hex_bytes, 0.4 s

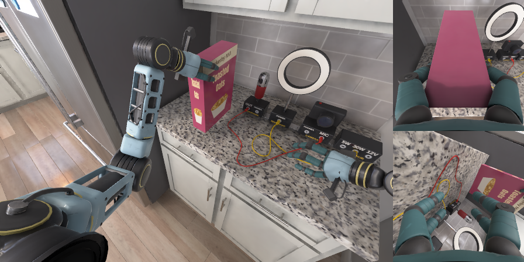R 319 416 326, -50 48 72, -64 -77 7, 49, tips 19 -33 131, 19 33 131, -19 33 131, -19 -33 131. L 25 236 554, 57 47 67, 76 0 -65, 63, tips 19 40 131, 19 -40 131, -19 -40 131, -19 40 131. Base. Camera 554, 0 68 73, 100 0 0

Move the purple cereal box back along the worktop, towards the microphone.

8008008008008008008EB8008008008008008008008008008008008006F280987681076680190E800800800800800800800800800800800800800800800
